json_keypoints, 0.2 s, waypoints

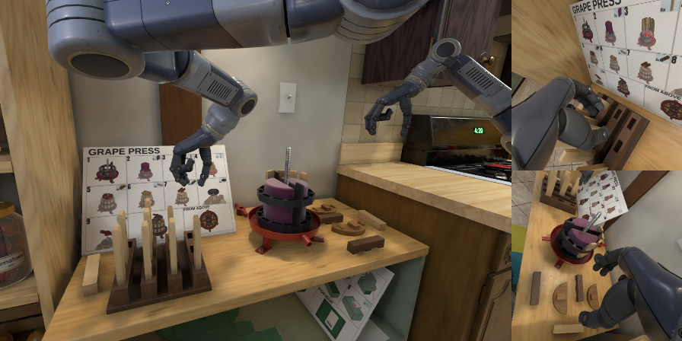R 387 -209 343, 0 0 -100, 50 87 0, 69, tips 15 4 124, 24 89 126, 6 88 125, -10 40 66, -21 39 59. L 481 336 207, 1 1 -100, -50 -87 -1, 26, tips 15 -26 124, 24 -67 125, 6 -67 125, -10 -41 65, -21 -39 59. Base. Camera -131 421 383, 90 -38 -23, -38 -92 4
{"right": {"points": [387.1, -209.1, 462.8, 365.1, -248.1, 342.9, 409.4, -170.6, 342.8], "thumb": [14.7, 4.4, 124.2], "index": [23.9, 88.9, 125.6], "middle": [6.2, 88.4, 125.2], "ring": [-9.8, 39.9, 66.0], "little": [-21.0, 39.5, 59.5]}, "left": {"points": [479.6, 334.8, 327.3, 469.2, 316.0, 207.0, 492.0, 355.6, 207.6], "thumb": [15.2, -26.3, 124.2], "index": [23.7, -67.2, 125.3], "middle": [6.4, -66.9, 125.0], "ring": [-10.4, -40.7, 65.4], "little": [-21.3, -38.9, 59.4]}, "base": [0.0, 0.0, 0.000]}

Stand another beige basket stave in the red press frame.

{"right": {"points": [387.1, -209.0, 462.8, 365.2, -248.1, 342.9, 409.5, -170.5, 342.8], "thumb": [14.6, 4.4, 124.3], "index": [23.9, 89.4, 125.6], "middle": [6.1, 88.6, 125.2], "ring": [-9.9, 40.0, 65.7], "little": [-20.7, 39.5, 59.5]}, "left": {"points": [463.9, 385.9, 323.7, 456.6, 365.3, 203.4, 472.8, 408.7, 203.9], "thumb": [15.1, -26.0, 123.7], "ring": [-10.4, -40.8, 65.5], "little": [-21.0, -38.9, 59.3]}, "base": [0.0, 0.2, 0.000]}
